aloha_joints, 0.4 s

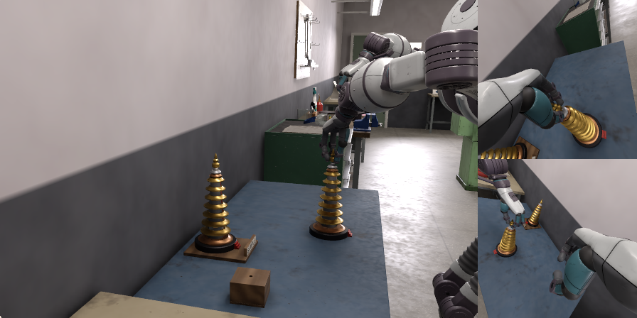R joints 149 74 -104 138 92 -64 35, 506 -194 470, 2 2 -100, 83 55 3, 13, tips 24 35 133, 26 81 136, 9 54 93. L joints 139 65 -124 134 77 -39 22, 541 148 285, 2 -1 -100, -61 79 -2, 13, tips 22 -42 153, 34 -75 154, 9 -77 154. Torso joints 483. Base. Camera 464 1707 603, 26 -94 -21, -96 -26 1
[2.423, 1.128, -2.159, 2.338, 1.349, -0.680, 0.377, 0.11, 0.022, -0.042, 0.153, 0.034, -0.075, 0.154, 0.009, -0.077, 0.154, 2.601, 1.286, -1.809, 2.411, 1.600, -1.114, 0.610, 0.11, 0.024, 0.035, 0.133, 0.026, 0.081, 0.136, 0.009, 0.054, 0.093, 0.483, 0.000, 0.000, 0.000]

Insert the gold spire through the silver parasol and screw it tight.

[2.303, 1.110, -2.031, 2.188, 1.923, -0.739, -0.503, 0.00, 0.023, -0.060, 0.147, 0.033, -0.067, 0.151, 0.008, -0.069, 0.151, 2.600, 1.287, -1.809, 2.411, 1.600, -1.114, 0.609, 0.11, 0.024, 0.035, 0.133, 0.026, 0.081, 0.136, 0.009, 0.054, 0.093, 0.483, 0.000, 0.000, 0.000]
